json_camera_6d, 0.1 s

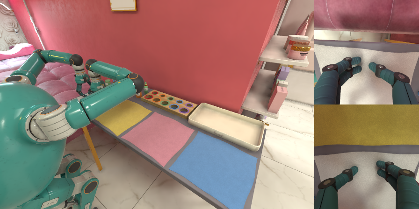R -346 -16 916, 1 83 55, -60 45 -66, 42, tips 0 -28 144, 12 30 146, -12 32 146. L -486 -74 1012, 3 84 54, 61 -44 65, 15, tips 0 13 140, 12 -20 143, -12 -18 143. Base. Camera 503, -2 -83 -55
{"right": {"position": [-0.346, -0.016, 0.916], "rotation": [0.796, 0.324, -0.511, -0.605, 0.447, -0.659], "gripper": 0.042, "thumb": [0.000, -0.028, 0.144], "index": [0.012, 0.030, 0.146], "middle": [-0.012, 0.032, 0.146]}, "left": {"position": [-0.486, -0.074, 1.012], "rotation": [-0.789, -0.316, 0.526, 0.613, -0.443, 0.654], "gripper": 0.015, "thumb": [0.000, 0.013, 0.140], "index": [0.012, -0.020, 0.143], "middle": [-0.012, -0.018, 0.143]}, "base": [0.000, 0.000, 0.000]}

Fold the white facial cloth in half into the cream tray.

{"right": {"position": [-0.345, -0.015, 0.918], "rotation": [0.795, 0.324, -0.512, -0.606, 0.451, -0.655], "gripper": 0.037, "thumb": [0.000, -0.033, 0.145], "index": [0.012, 0.031, 0.147], "middle": [-0.012, 0.032, 0.146]}, "left": {"position": [-0.486, -0.074, 1.013], "rotation": [-0.789, -0.315, 0.527, 0.613, -0.447, 0.651], "gripper": 0.047, "thumb": [0.000, 0.032, 0.146], "index": [0.012, -0.033, 0.147], "middle": [-0.012, -0.032, 0.146]}, "base": [0.000, 0.000, 0.000]}
